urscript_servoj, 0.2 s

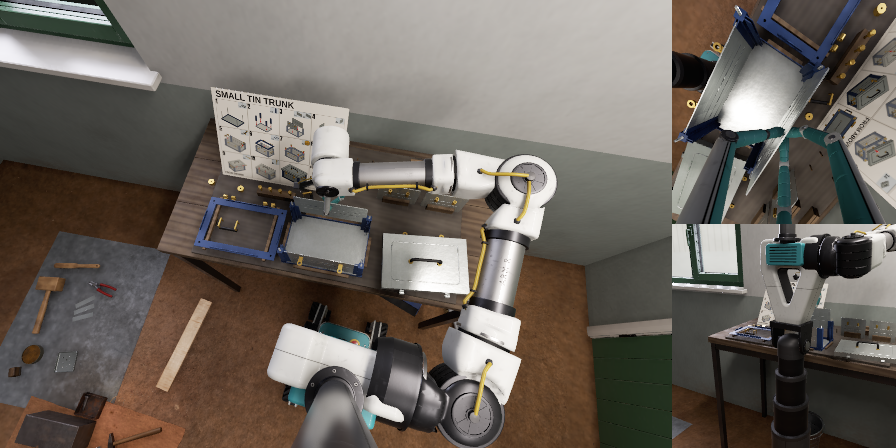R joints 102 8 -97 113 97 -80 96, 423 148 166, 1 3 -100, 99 13 1, 0, tips 0 -6 199, 3 3 200, -5 3 199. Torso joints 400. Base. Camera 44 13 1049, 34 11 -93, 29 -96 0
servoj([1.7805, 0.1365, -1.6920, 1.9671, 1.6979, -1.3895, 1.6804])
rq_move(255)
set_thumb([0.000, -0.006, 0.199])
set_index([0.003, 0.003, 0.200])
set_middle([-0.005, 0.003, 0.199])
set_torso([0.400])
set_base([0.000, 0.000, 0.0000])

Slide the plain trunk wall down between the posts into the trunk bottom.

servoj([1.7233, 0.1311, -1.7551, 1.9718, 1.6150, -1.3429, 1.6959])
rq_move(229)
set_thumb([0.000, 0.011, 0.192])
set_index([-0.016, -0.013, 0.189])
set_middle([0.013, -0.007, 0.190])
set_base([0.000, 0.000, -0.0001])
